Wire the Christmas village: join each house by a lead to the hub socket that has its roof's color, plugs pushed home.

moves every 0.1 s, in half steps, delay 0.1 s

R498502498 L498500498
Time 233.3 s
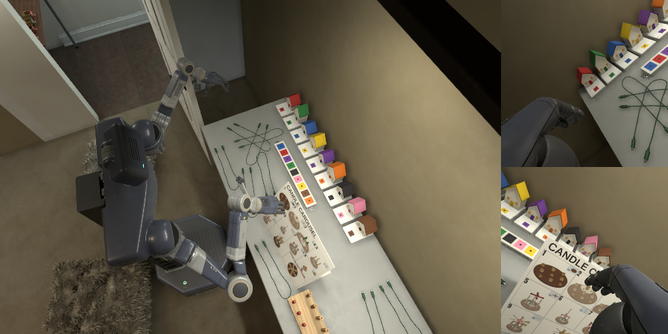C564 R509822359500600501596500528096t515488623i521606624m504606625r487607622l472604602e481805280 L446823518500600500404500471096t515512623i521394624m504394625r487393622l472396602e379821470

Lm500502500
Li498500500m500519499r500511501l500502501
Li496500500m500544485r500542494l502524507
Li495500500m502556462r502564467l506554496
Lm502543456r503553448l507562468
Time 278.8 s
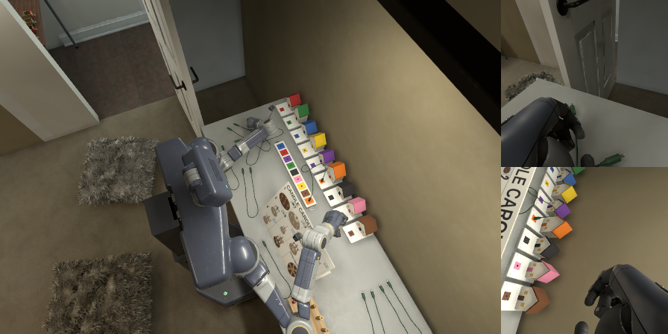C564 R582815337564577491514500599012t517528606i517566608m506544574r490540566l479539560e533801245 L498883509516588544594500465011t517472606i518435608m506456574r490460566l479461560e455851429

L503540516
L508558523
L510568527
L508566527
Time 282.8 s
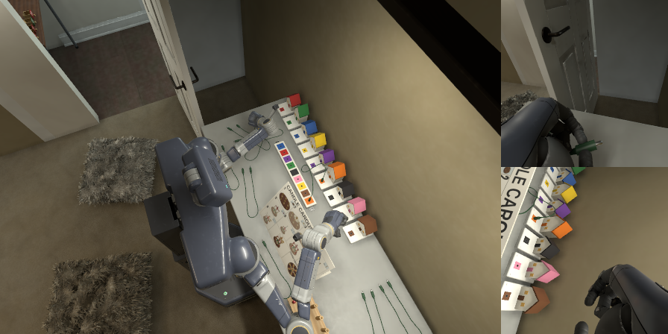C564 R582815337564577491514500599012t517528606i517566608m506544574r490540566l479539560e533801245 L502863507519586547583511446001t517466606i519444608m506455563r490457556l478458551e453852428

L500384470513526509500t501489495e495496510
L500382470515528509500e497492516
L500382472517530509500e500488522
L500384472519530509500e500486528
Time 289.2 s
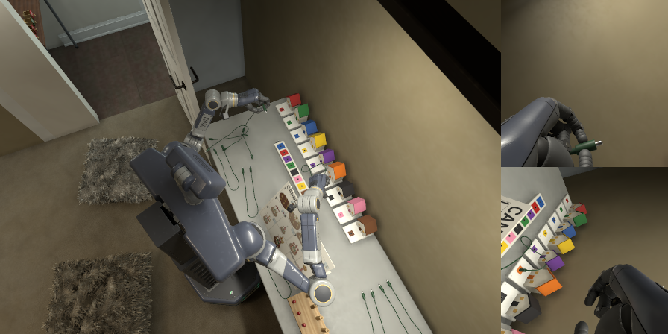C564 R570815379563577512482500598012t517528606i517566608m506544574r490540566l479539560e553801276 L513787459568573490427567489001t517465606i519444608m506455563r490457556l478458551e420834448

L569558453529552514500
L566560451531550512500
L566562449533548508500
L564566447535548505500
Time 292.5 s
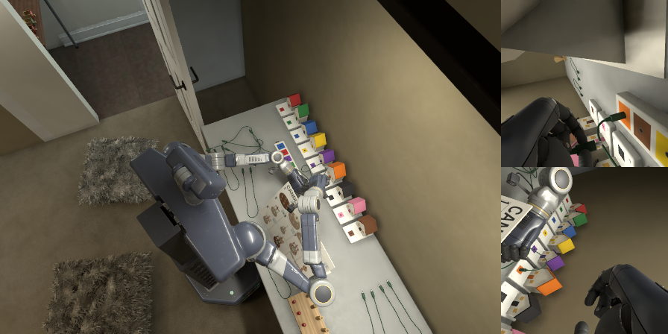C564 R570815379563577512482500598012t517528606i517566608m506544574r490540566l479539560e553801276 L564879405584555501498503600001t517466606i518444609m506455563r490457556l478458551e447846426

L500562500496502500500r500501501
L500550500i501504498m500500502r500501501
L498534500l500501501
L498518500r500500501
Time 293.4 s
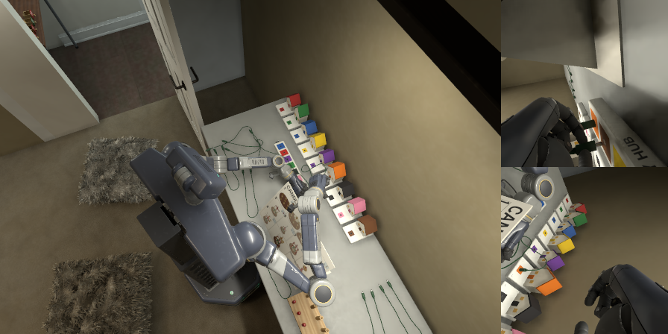C564 R570815379563577512482500598012t517528606i517566608m506544574r490540566l479539560e553801276 L565890405584555499499504600001t517466606i519444608m506455565r490458558l478459553e450846423

L500504498
L500506498
L500508500
L498508500
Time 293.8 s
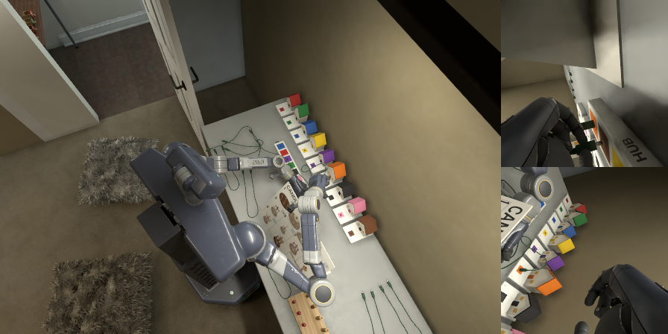C564 R570815379563577512482500598012t517528606i517566608m506544574r490540566l479539560e553801276 L565891405584555499499504600001t517466606i519444608m506455566r490458558l478459553e450846423

L498508500
Lt500496499
Lt500496498i501505497m500500499
Lt500495498i501506497r500500499l501499499
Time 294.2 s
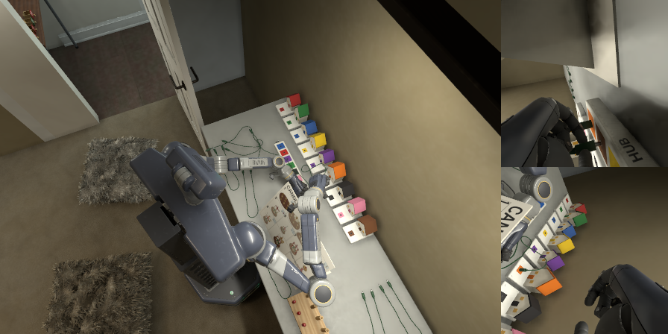C564 R570815379563577512482500598012t517528606i517566608m506544574r490540566l479539560e553801276 L565892405584555499499504600001t517466606i519444608m506455566r490458558l478459553e450846423

Lt501494497i501507496m500500498
L496504500m500500498r500499498l500499499
L496504500498500502500t501493497i501508496
L494504502495500512500l500500499
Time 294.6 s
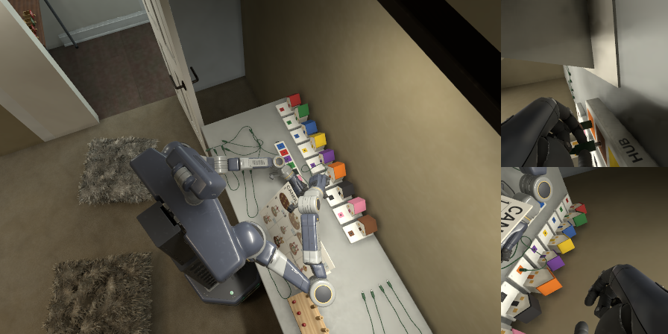C564 R570815379563577512482500598012t517528606i517566608m506544574r490540566l479539560e553801276 L565892405584555499499504600001t516465606i519444608m506455564r490457557l478458552e450846423

L494504502490500523500
L494504504488500527500
L492504505488502527500e528472522
L492504503492502523500e525474518
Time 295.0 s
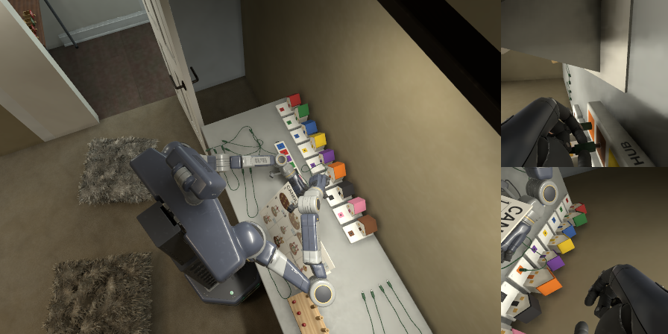C564 R570815379563577512482500598012t517528606i517566608m506544574r490540566l479539560e553801276 L564892406574567494498511599001t516465606i518444608m506455563r490457556l478458551e455842427

L494504502495502514500e519482511
L496504500t503492497
L496504500498500502500
hold
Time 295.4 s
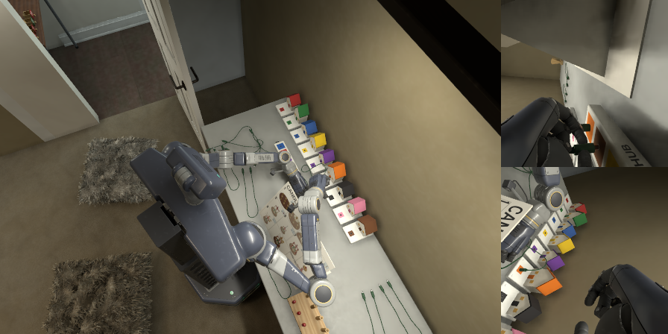C564 R570815379563577512482500598012t517528606i517566608m506544574r490540566l479539560e553801276 L563893406567574491498514599001t516465606i518444609m506455563r490457556l478458551e458840428

hold
hold
hold
hold
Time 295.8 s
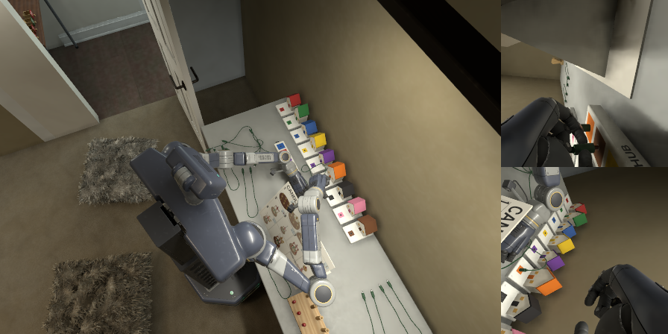C564 R570815379563577512482500598012t517528606i517566608m506544574r490540566l479539560e553801276 L563893406567574491497515599001t516465606i518444609m506455563r490457556l478458551e458840428

hold
Lt502489495i502511494
L498504498502500502500t503481489i504519487m500500501r500501501l501500501
Lt505473480i507526478
Lt506472479i507527477r500500501
L496508500498502500500m500500499r500499500
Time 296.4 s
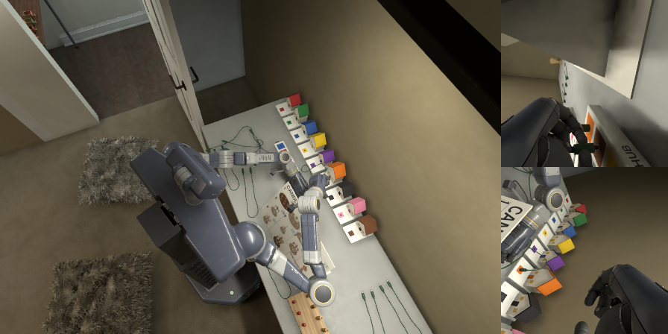C564 R570815379563577512482500598012t517528606i517566608m506544574r490540566l479539560e553801276 L563893406566574492497514599000t516465606i518443609m506455564r490458557l479458552e458839428

L496512500496502498500r500499499l500500499
L496518500494500498500t505472479i507528476
L496520498
L496522498496500502500
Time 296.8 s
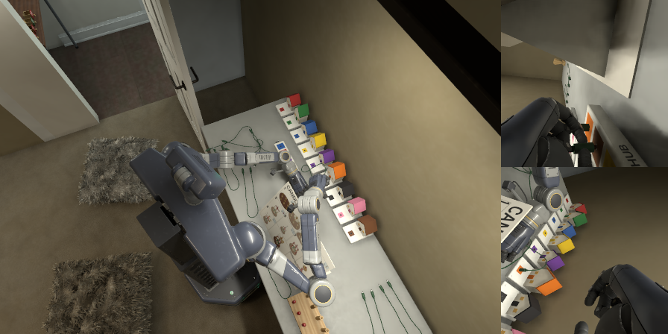C564 R570815379563577512482500598012t517528606i517566608m506544574r490540566l479539560e553801276 L563894406567573489498517599000t516464606i518443610m506455563r490457556l478458551e459839427

L494524498496500502500
L494524498496500500500
L496522498
hold
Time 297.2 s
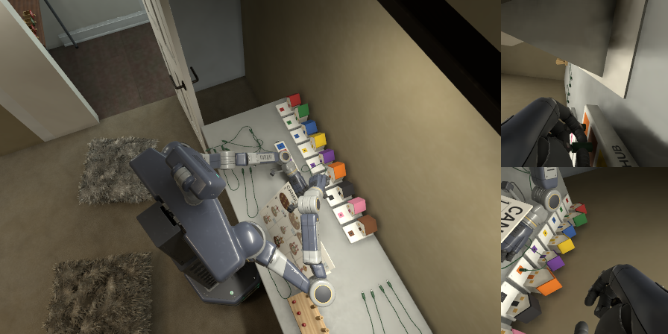C564 R570815379563577512482500598012t517528606i517566608m506544574r490540566l479539560e553801276 L563895406567573487497520598000t514463605i518442610m506455563r490457556l478458551e460839426

L494518498500500502500
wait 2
L496512498t507476484i507527478m500500501r500500501l500500501
L496506498t505487493i504515488m500502503r500501502l501501503
L496504498t503503500i500498496m500501509r500501505l501502507
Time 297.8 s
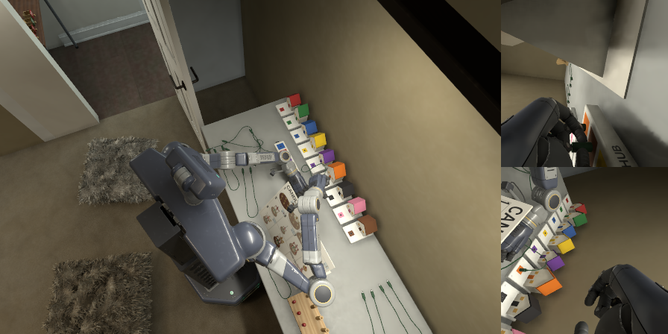C564 R570815379563577512482500598012t517528606i517566608m506544574r490540566l479539560e553801276 L563895406566574487497520598000t514463605i518442610m506455563r490457556l478458551e460839426

L494502498t503509501i499492498m500501507r500502505l500502504
L492500501t503510501i499491498m500500507r500501505l500501503
L490494503m500500504r499501504l500500502
L478480504t500503501i500498500m500499504r499501505
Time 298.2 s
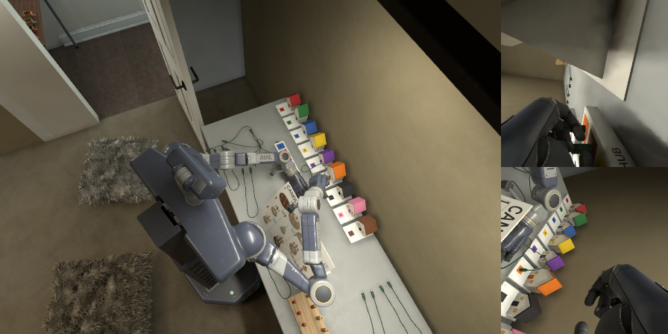C564 R570815379563577512482500598012t517528606i517566608m506544574r490540566l479539560e553801276 L562895406566574487497520598011t517471606i517435607m507457571r490459562l478461556e458840427

L466466507
L450452508t500499500r500500502l500500502
L443446510
L443452510e443512514
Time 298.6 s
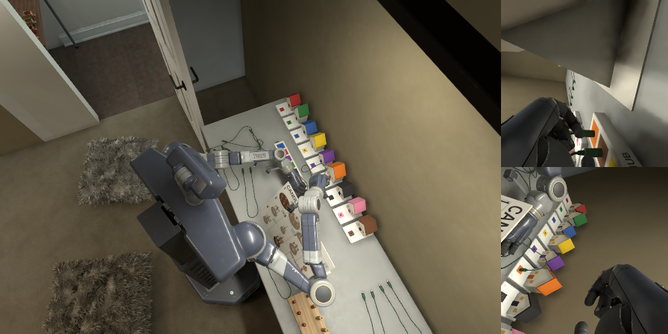C564 R570815379563577512482500598012t517528606i517566608m506544574r490540566l479539560e553801276 L554886407566574487497520598013t517473607i518434607m507456575r490460566l478461559e446845429

L450462508
L466472507l501500500
L478484504
hold
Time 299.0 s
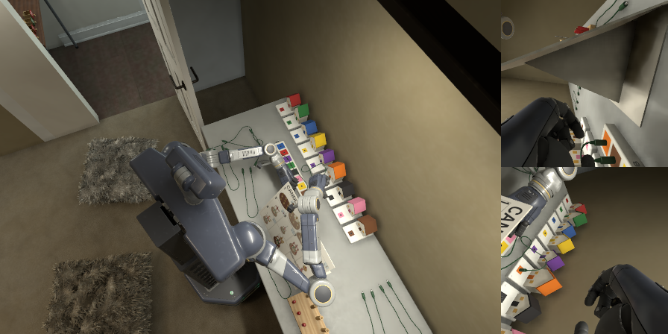C564 R570815379563577512482500598012t517528606i517566608m506544574r490540566l479539560e553801276 L545878409566574487497520598012t518472606i518434607m507456575r490459566l478461559e438846430

hold
hold
L498500500
L496500504500498500500
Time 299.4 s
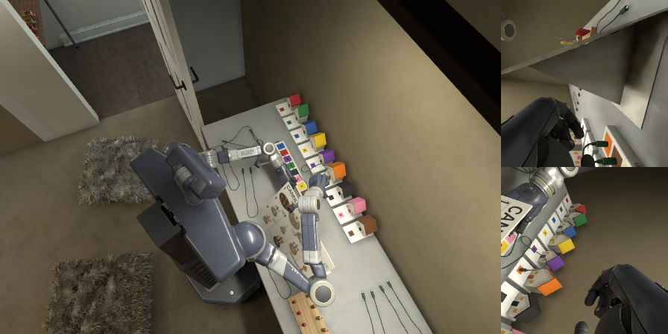C564 R570815379563577512482500598012t517528606i517566608m506544574r490540566l479539560e553801276 L545878409566574487497520598012t518472606i518434607m507456575r490459566l479461559e438846430

L488500521499488508500i500501500
L477498540497476518500
L466498559496466526500
L459498573494458531500
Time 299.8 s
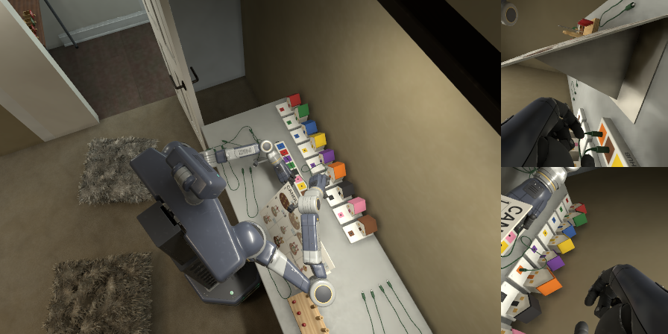C564 R570815379563577512482500598012t517528606i517566608m506544574r490540566l479539560e553801276 L540878418558581496479520596012t518472606i518435607m507456575r490459566l479461559e434847431

L458496581490454533500
L458496583488452533500e480490522
L458496585486452533500
L457498588483454533500
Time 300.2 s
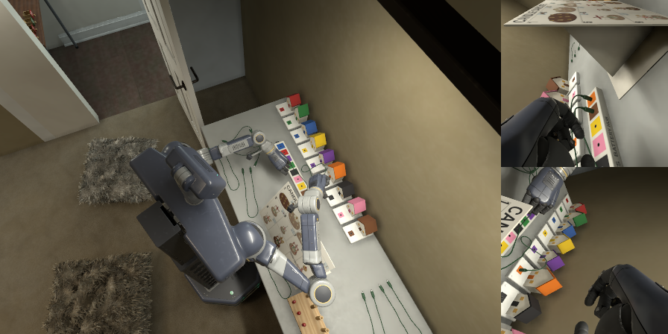C564 R570815379563577512482500598012t517528606i517566608m506544574r490540566l479539560e553801276 L531877437536593506442517580012t518472606i518435607m507456575r490459566l479461559e428846434

L457498590478454532500
L457498590478454530500
L455498590476454526500
L453498592474454524500
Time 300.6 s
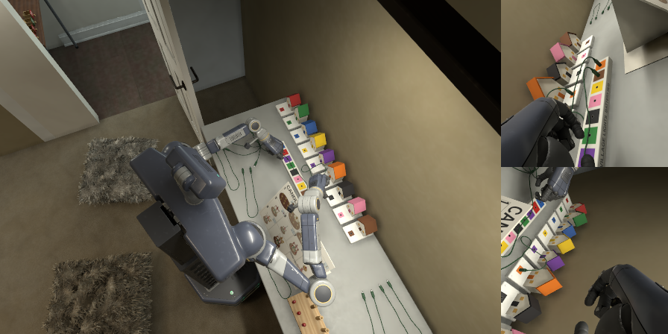C564 R570815379563577512482500598012t517528606i517566608m506544574r490540566l479539560e553801276 L521877457513599497415512552012t518472606i518435607m507456575r490459566l479461559e427842439

L453500594470454522500e499468540
L453500594467456521500e499462542
L453502594467456517500
L453506592467456515500
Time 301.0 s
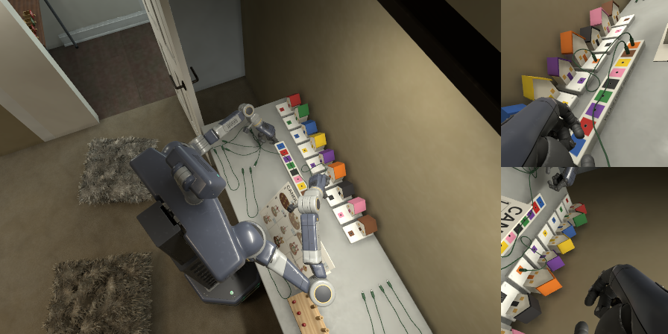C564 R570815379563577512482500598012t517528606i517566608m506544574r490540566l479539560e553801276 L510876477502597475402506518012t518472606i518435607m507456575r490459566l479461559e427836447

L452514586467460511500
L457522573470464506500
L469530544478474504500
L483532517488486503500
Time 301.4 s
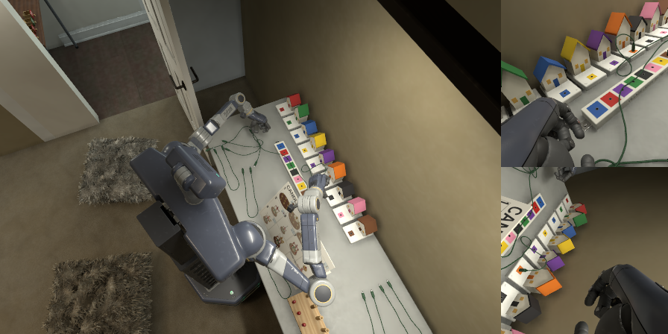C564 R570815379563577512482500598012t517528606i517566608m506544574r490540566l479539560e553801276 L502880492505589455400501490012t518472606i518435607m507456575r490459566l479461559e430829452

L492520505496494502500
L498508500
hold
hold
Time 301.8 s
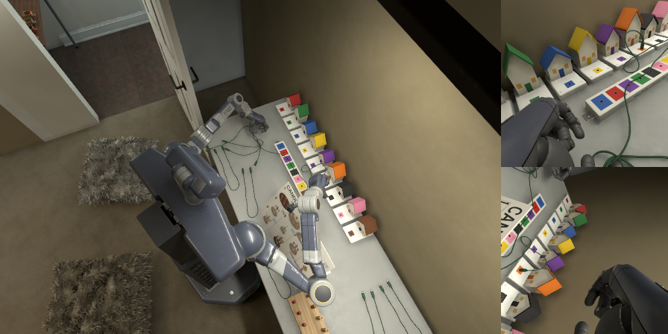C564 R570815379563577512482500598012t517528606i517566608m506544574r490540566l479539560e553801276 L501883492506588453401500488012t518472606i518435607m507456575r490459566l479461559e431829452

hold
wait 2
L500502496
hold
hold
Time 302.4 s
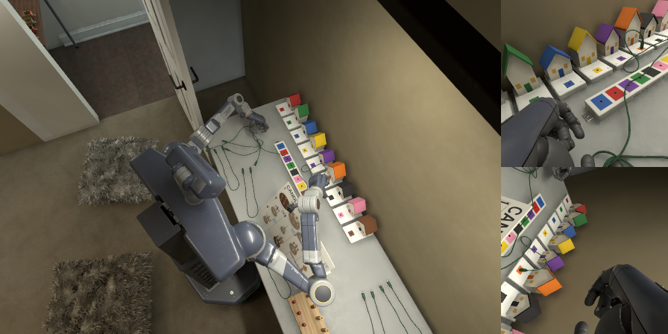C564 R570815379563577512482500598012t517528606i517566608m506544574r490540566l479539560e553801276 L501883492506588453401500488012t518472606i518435607m507456575r490459566l479461559e431829452

hold
R470506500503498512500 L498488500512500501500
R436512503506494528500 L496472502524498502500
R408520505509492539500 L494454500537496505500
R390528506511494545500 L496442500549496508500e449520484
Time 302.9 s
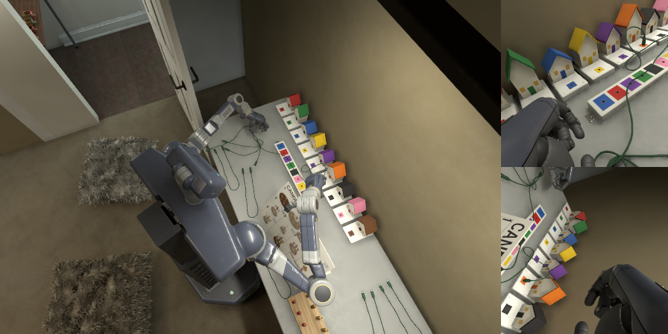C564 R561816380552584516480494598012t517528606i517566608m506544574r490540566l479539560e552805276 L501879493505593465401500487012t518472606i518435607m507456575r490459566l479461559e424834449

R384534511512496547500e489546513 L498434500555498508500
R385540517511498545500e487548519 L498432500557498508500
R387546523509502543500e488554527 L498434500557496510500
R390550525507504544500 L498438500555496510500
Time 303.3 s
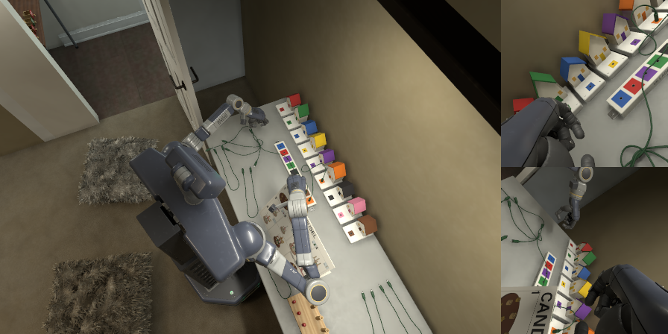C564 R535824384520595525482478596012t517528606i517566608m506544574r490540566l479539560e548817280 L500865495499600506401500484012t518472606i518435607m507456575r490459566l479461559e415837446

R390554528505504540500 L498452500543498507500
R392558532503504538500 L498468500528500504500
R394562536499506534500 L498484500514500503500
R399568540496506532500
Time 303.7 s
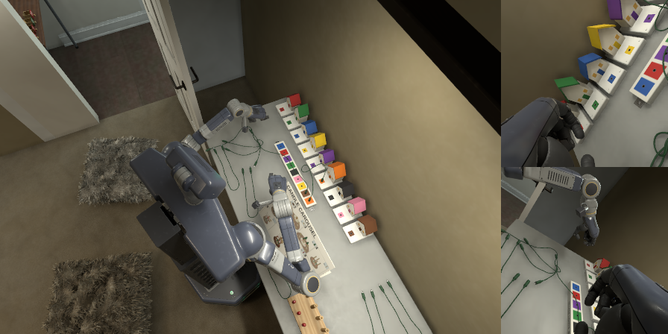C564 R510836391492596528493472596012t517528606i517566608m506544574r490540566l479539560e541833290 L500855496495594533402501483012t518472606i518435607m507456575r490459566l479461559e413837445

R401574544494506531500
R405576545492506527500
R409580549490504523500
R414584551488502521500
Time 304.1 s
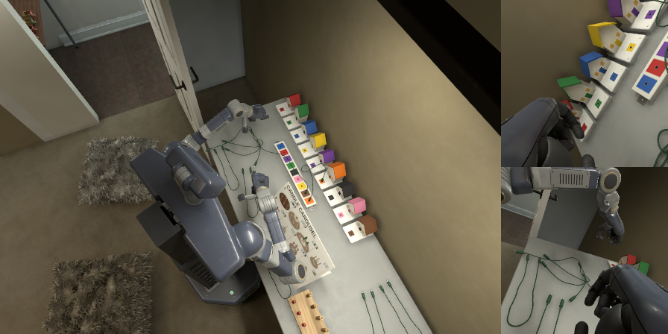C564 R488852402472593523503477597012t517528606i517566608m506544574r490540566l479539560e529847301 L500855497494594534402500482012t518472606i518435607m507456575r490459566l479461559e413837445

R418586554485502519500
R424586556483500517500e455524566
R432586555481498515500e477508572
R442580553483498513500e496498577
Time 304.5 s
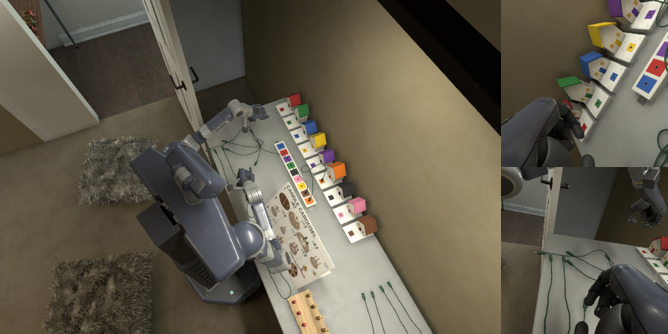C564 R470871414459590511506490599012t517528606i517566608m506544574r490540566l479539560e519852315 L500855497494594534402500482012t518472606i518435607m507456575r490459566l479461559e413837445

R459562543487498509500
R474540532492500505500
R489518517498500502500
hold
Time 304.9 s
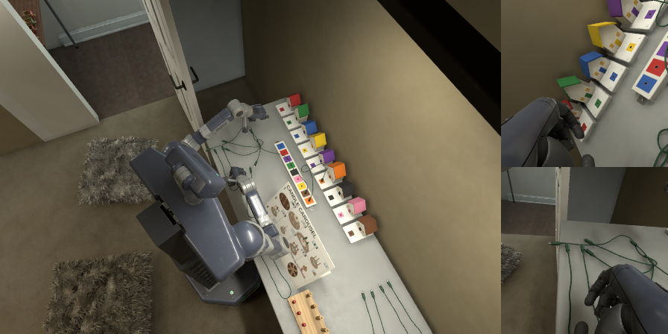C564 R461883422453588502505500600012t517528606i517566608m506544574r490540566l479539560e520851326 L500855497494594534402500483012t518472606i518435607m507456575r490459566l479461559e413837445

hold
hold
hold
hold
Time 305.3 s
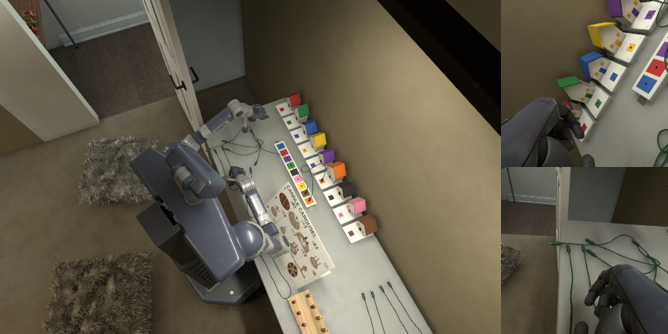C564 R461883423453588502505500600012t517528606i517566608m506544574r490540566l479539560e520851326 L500855497494594534402500483012t518472606i518435607m507456575r490459566l479461559e413837445

R504502498
hold
R504502496
hold
hold
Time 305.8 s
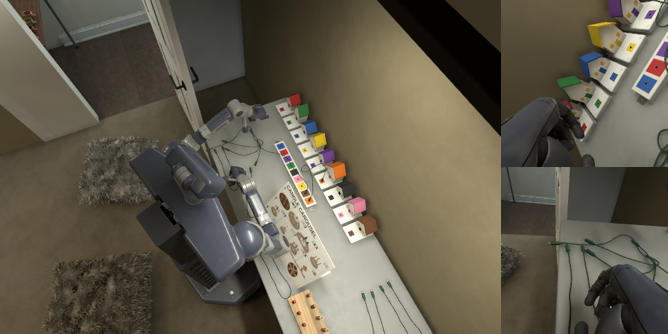C564 R462883423453588503505499600012t517528606i517566608m506544574r490540566l479539560e520851325 L500855497494594534402500483012t518472606i518435607m507456575r490459566l479461559e413837445

hold
B500502499
B502508495
B504518489
R498502502 B507529483
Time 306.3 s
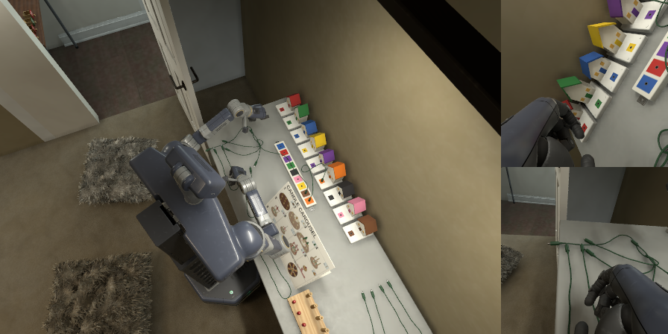C564 R462882424453588503506499600012t517528606i517566608m506544574r490540566l479539560e518851327 L500854497495594534401500484012t518472606i518435607m507456575r490459566l479461559e413837448

B509538477
R494504504498500500500 B511546473
B512552469
B513556466
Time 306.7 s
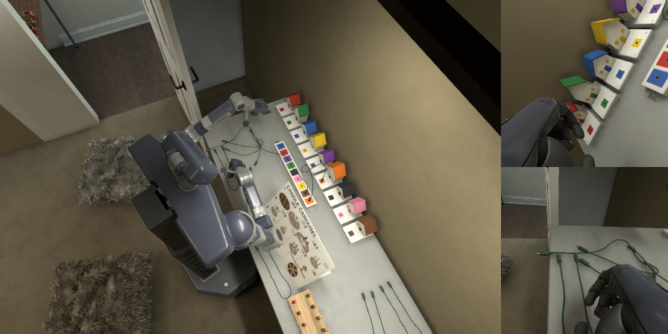C564 R460883439453588506513500599012t517528606i517566608m506544574r490540566l479539560e508851339 L504855509497594534400500491012t518472606i518435607m507456575r490459566l479461559e413837468

B514558464
B515560464
B515559464
B514557466
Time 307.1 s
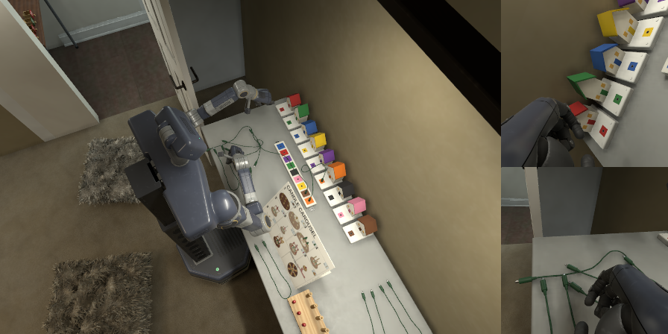C564 R459883460454588511524500597012t517528606i517566608m506544574r490540566l479539560e496851356 L510855526501594534400500502012t518472606i518435607m507456575r490459566l479461559e416837495

B513553468
B512547472
B510540476
B507532481
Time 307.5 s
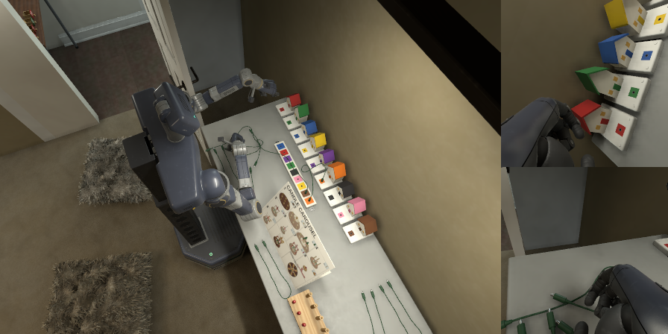C564 R460883479456588515533500595012t517528606i517566608m506544574r490540566l479539560e488851371 L518855540504594534401500511012t518472606i518435607m507456575r490459566l479461559e421837516

B505522486
B502512492
R500500494
hold
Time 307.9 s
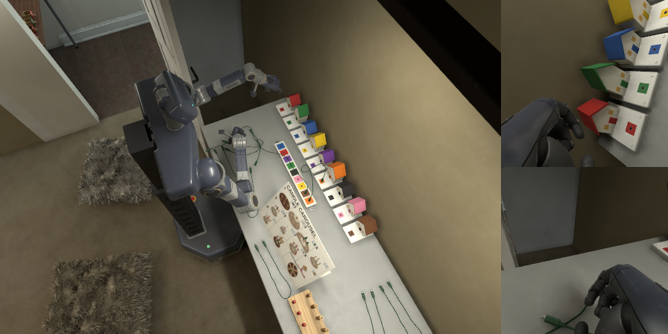C564 R461883486456588517536500593012t517528606i517566608m506544574r490540566l479539560e485851375 L521855544505594534401500515012t518472606i518435607m507456575r490459566l479461559e423837522

hold
R500502500
hold
hold
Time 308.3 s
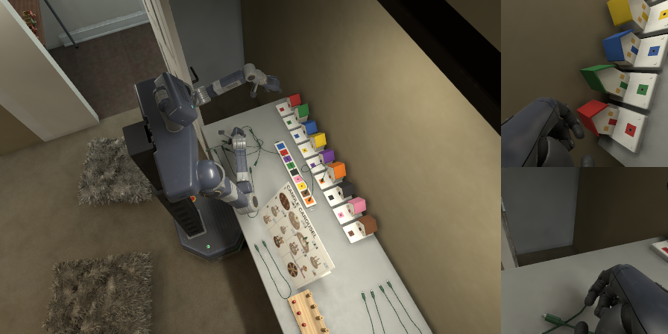C564 R461883485456588517536500593012t517528606i517566608m506544574r490540566l479539560e486851375 L521855543505594534401500515012t518472606i518435607m507456575r490459566l479461559e422837522

hold
hold
hold
hold
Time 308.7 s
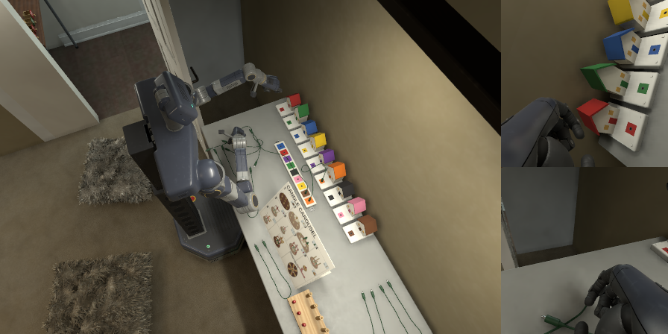C564 R461883486456588517536500593012t517528606i517566608m506544574r490540566l479539560e486851375 L521855544505594534401500515012t518472606i518435607m507456575r490459566l479461559e422837522

R490516505
R483530511
R475544516
R469552518
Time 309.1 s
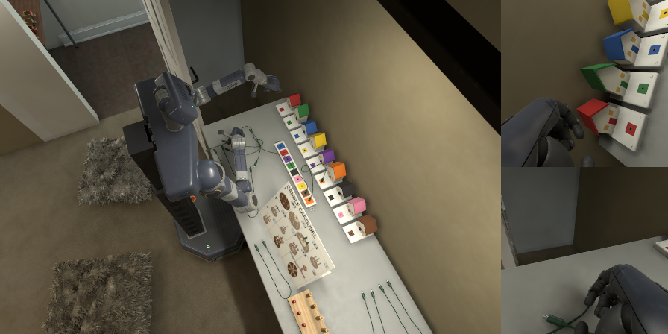C564 R459887488456588517536500593012t517528606i517566608m506544574r490540566l479539560e484852378 L521855544505594534401500515012t518472606i518435607m507456575r490459566l479461559e422837522

R465554517
R467552515
R475542510
R480532506
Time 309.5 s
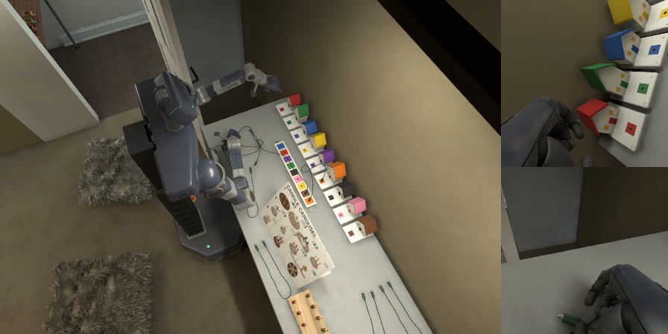C564 R452898492456588517536500593012t517528606i517566608m506544574r490540566l479539560e482852382 L521855544505594534401500515012t518472606i518435607m507456575r490459566l479461559e422837522

R490524501
R496520498
R498518494
R495518492
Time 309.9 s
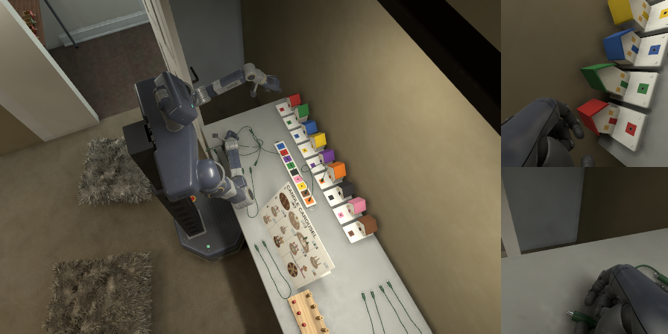C564 R450902493456588517536500593012t518528606i517566608m506544574r490540566l479539560e481853382 L521855544505594534401500515012t518472606i518435607m507456575r490459566l479461559e422837522

R495518492t498501501
hold
hold
Rt496500501
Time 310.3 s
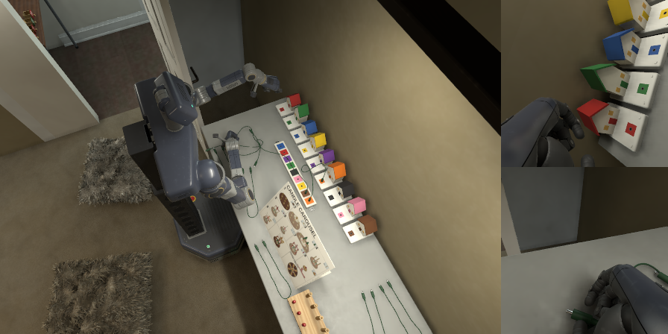C564 R451902492455588516536501593011t519529607i517566608m506544574r490540566l479539560e481852382 L521855544505594534401500515012t518472606i518435607m507456575r490459566l479461559e422837522

R494516494t496496500i500504500
R493514492t495486501i499512500
R493510490t493484502i498512500
R491510487t492483501
R493506486t493490498
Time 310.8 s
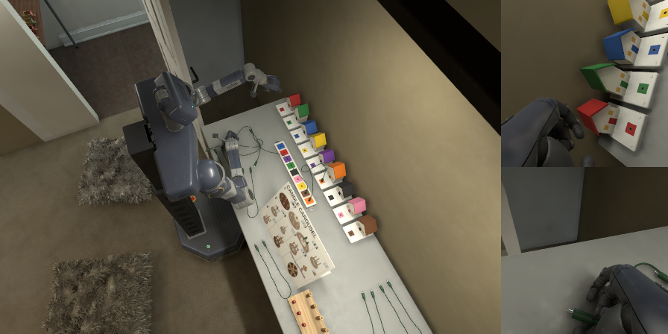C564 R450903491456588516536501593029t515516608i516577608m506544574r490540566l479539560e480853381 L521855544505594534401500515012t518472606i518435607m507456575r490459566l479461559e422837522

R495504486t497496498e499502488
R495506486t500499498e499500490
R495506488t502500498e495502490
R495504490t502500498e493504490
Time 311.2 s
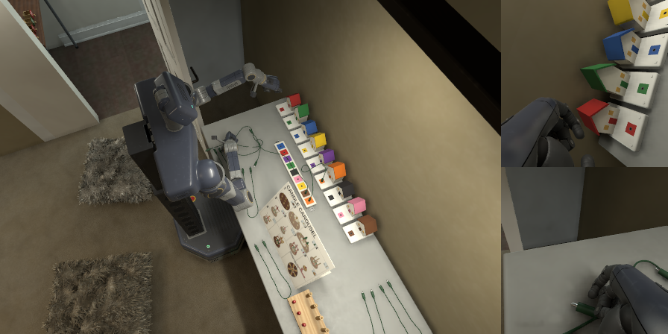C564 R449903489456588517536500593033t513513607i516578608m506544574r490540566l479539560e479854379 L521855544505594534401500515012t518472606i518435607m507456575r490459566l479461559e422837522

R497494492t502500498
R500484496t502500498
R500486498t502500499
Rt501500500
